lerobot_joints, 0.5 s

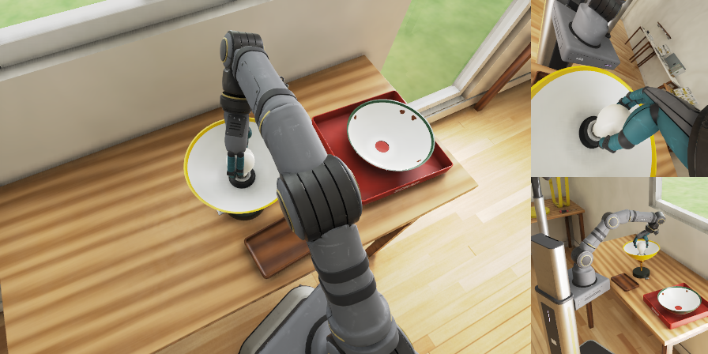R joints 15 40 -13 63 27 109 -149, 456 -113 208, 0 0 -100, -54 84 0, 53, tips 12 5 105, 20 71 105, 6 72 106. Torso joints 534. Base. Camera 180 107 797, 32 -34 -88, -71 -70 1
{"j1.pos": 15.5, "j2.pos": 40.5, "j3.pos": -12.5, "j4.pos": 63.4, "j5.pos": 26.9, "j6.pos": 109.2, "j7.pos": -148.7, "grip.pos": 66, "thumb_x.pos": 12.5, "thumb_y.pos": 5.3, "thumb_z.pos": 104.6, "index_x.pos": 20.2, "index_y.pos": 70.9, "index_z.pos": 105.4, "middle_x.pos": 5.9, "middle_y.pos": 71.6, "middle_z.pos": 105.8, "t1.pos": 534.3, "forward.pos": 0.0, "left.pos": 0.0, "turn_left.pos": 0.0}

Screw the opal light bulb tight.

{"j1.pos": 11.6, "j2.pos": 19.7, "j3.pos": -23.1, "j4.pos": 96.0, "j5.pos": 46.4, "j6.pos": 74.9, "j7.pos": -109.4, "grip.pos": 46, "thumb_x.pos": 13.4, "thumb_y.pos": 23.8, "thumb_z.pos": 103.7, "index_x.pos": 19.8, "index_y.pos": 62.8, "index_z.pos": 105.4, "middle_x.pos": 5.3, "middle_y.pos": 62.5, "middle_z.pos": 104.2, "t1.pos": 534.2, "forward.pos": 0.0, "left.pos": 0.0, "turn_left.pos": 0.0}
